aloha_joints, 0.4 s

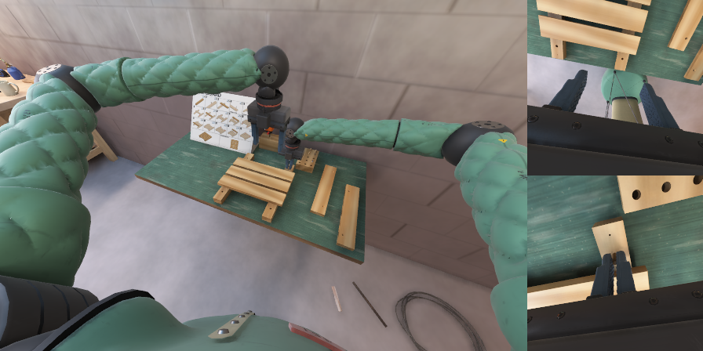R joints 86 24 -102 93 -95 76 -98, 791 10 53, 0 0 -100, -21 -98 0, 6. L joints 96 42 -84 125 98 -96 70, 597 87 315, 0 1 -100, -25 -97 -1, 73. Torso joints 681. Base. Head 11 45. Camera 143 16 642, 68 13 -72, 18 -98 0
[1.669, 0.728, -1.470, 2.185, 1.713, -1.668, 1.216, 0.67, 1.500, 0.425, -1.779, 1.621, -1.657, 1.332, -1.713, 0.06, 0.681, 0.000, 0.000, 0.000, 0.184, 0.790]

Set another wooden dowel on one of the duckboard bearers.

[1.671, 0.728, -1.468, 2.188, 1.714, -1.669, 1.219, 0.67, 1.501, 0.427, -1.779, 1.627, -1.658, 1.333, -1.710, 0.19, 0.681, 0.000, 0.000, 0.000, 0.183, 0.790]
